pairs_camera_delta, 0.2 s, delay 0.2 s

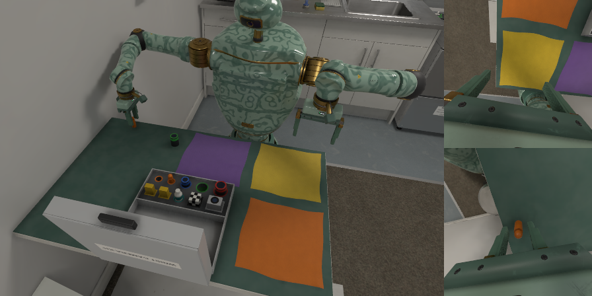R -391 -126 1224, -1 72 69, -22 67 -71, 40. L 301 -40 907, -1 73 68, -95 -23 23, 110. Base. Camera 798, 1 -73 -69

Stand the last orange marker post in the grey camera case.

R: position x=+0 y=+1 z=+1 rotation rx=-0.3 ry=-0.1 rz=+0.4 grip=-40 | L: position x=+0 y=+0 z=+0 | base forward=+0 left=+0 turn_left=+0.0
